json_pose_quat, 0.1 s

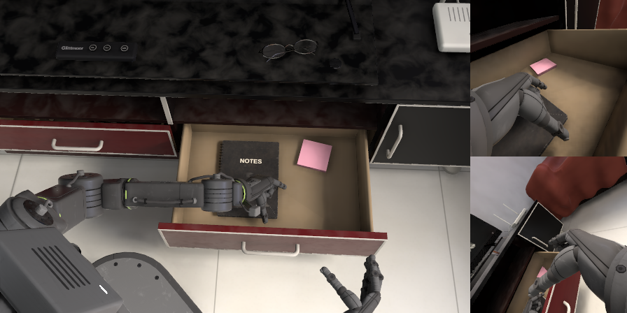R 476 -154 357, 42 90 -7, 87 -42 -24, 81, tips 13 -10 103, 18 89 104, 3 90 105, -11 90 102, -24 88 86. L 524 86 144, 16 -45 -88, -95 -33 0, 61, tips 13 11 103, 13 -89 104, 5 -37 63, -8 -34 56, -18 -32 50. Camera 186 -212 1287, 27 36 -89, 75 -66 -4
{"right": {"position": [0.476, -0.154, 0.357], "rotation": [0.435, -0.659, -0.315, -0.527], "gripper": 0.081, "thumb": [0.013, -0.010, 0.103], "index": [0.018, 0.089, 0.104], "middle": [0.003, 0.090, 0.105], "ring": [-0.011, 0.090, 0.102], "little": [-0.024, 0.088, 0.086]}, "left": {"position": [0.524, 0.086, 0.144], "rotation": [0.142, 0.788, -0.563, 0.203], "gripper": 0.061, "thumb": [0.013, 0.011, 0.103], "index": [0.013, -0.089, 0.104], "middle": [0.005, -0.037, 0.063], "ring": [-0.008, -0.034, 0.056], "little": [-0.018, -0.032, 0.050]}}

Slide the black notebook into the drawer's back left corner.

{"left": {"position": [0.523, 0.087, 0.134], "rotation": [0.145, 0.782, -0.571, 0.201], "thumb": [0.013, 0.010, 0.103], "index": [0.014, -0.089, 0.104], "middle": [0.005, -0.036, 0.063], "ring": [-0.009, -0.034, 0.056]}}
